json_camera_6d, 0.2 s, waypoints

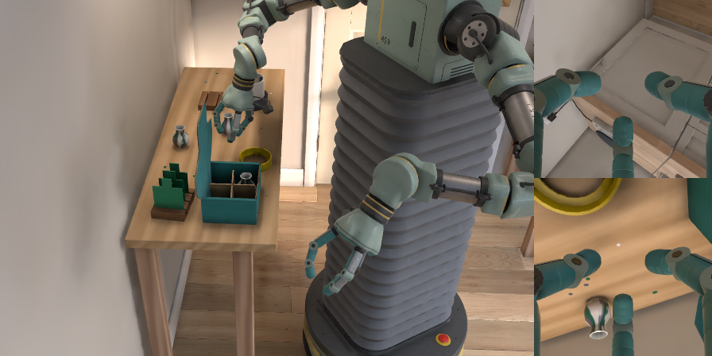R -105 -128 1749, -25 82 52, -77 16 -62, 40, tips 0 -28 147, 24 14 146, -24 14 147. L 108 192 1145, -56 82 11, 61 32 72, 40, tips 0 28 146, 24 -14 146, -24 -14 146. Base. Camera 1042, 0 -81 -59
{"right": {"position": [-0.105, -0.128, 1.749], "rotation": [0.589, 0.554, -0.588, -0.768, 0.159, -0.620], "gripper": 0.040, "thumb": [0.000, -0.028, 0.147], "index": [0.024, 0.014, 0.146], "middle": [-0.024, 0.014, 0.147]}, "left": {"position": [0.108, 0.192, 1.145], "rotation": [-0.558, -0.473, 0.682, 0.611, 0.321, 0.723], "gripper": 0.040, "thumb": [0.000, 0.028, 0.146], "index": [0.024, -0.014, 0.146], "middle": [-0.024, -0.014, 0.146]}, "base": [0.000, 0.000, 0.000]}

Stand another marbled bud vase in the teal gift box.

{"right": {"position": [-0.148, -0.155, 1.784], "rotation": [0.486, 0.576, -0.658, -0.845, 0.117, -0.522], "gripper": 0.040, "thumb": [0.000, -0.028, 0.147], "index": [0.024, 0.014, 0.146], "middle": [-0.025, 0.014, 0.147]}, "left": {"position": [0.108, 0.193, 1.145], "rotation": [-0.558, -0.473, 0.682, 0.611, 0.321, 0.723], "gripper": 0.040, "thumb": [0.000, 0.028, 0.146], "index": [0.025, -0.014, 0.146], "middle": [-0.025, -0.014, 0.146]}, "base": [0.000, 0.000, 0.000]}
